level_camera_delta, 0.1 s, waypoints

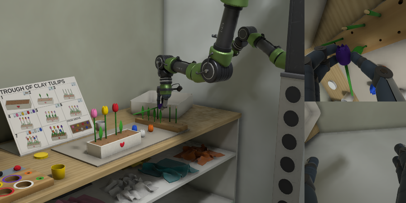R 353 238 2222, -60 12 79, -8 -99 9, 126, tips 0 -75 146, 12 74 147, -12 74 147. L 50 497 1938, -11 89 45, 19 46 -87, 19, tips 0 -1 146, 12 -38 148, -12 -36 150. Base. Camera 611, 0 23 97, 100 0 0

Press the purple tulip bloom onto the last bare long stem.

R500500499t500500500i500500500m500500500 L503515497502500499486t500485491i500517497m500514498 B500500500
